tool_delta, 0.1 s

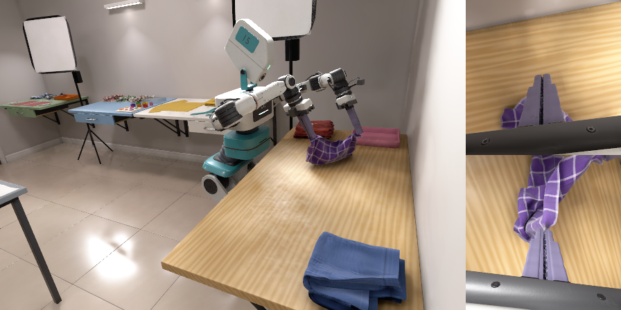R 313 426 1199, 42 91 0, 52 -24 -82, 2. L 522 425 1202, 31 88 -36, -56 -14 -82, 2. Base. Camera 1369, -3 38 92, 100 8 0

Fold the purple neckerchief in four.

R504519486494503495499 L513491484500505485501 B500500500
